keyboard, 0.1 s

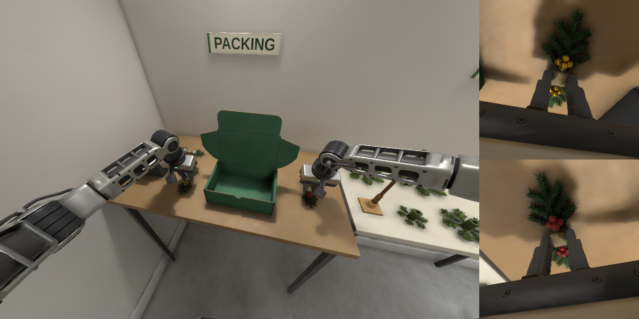R 262 482 375, 3 98 22, -99 0 17, 21. L -208 482 433, 6 97 22, -99 3 15, 21. Base. Head 3 42. Camera 502, 0 67 74, 100 0 0

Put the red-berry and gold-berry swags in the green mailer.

R> r3 x3 L> r8 s1 e1 x3
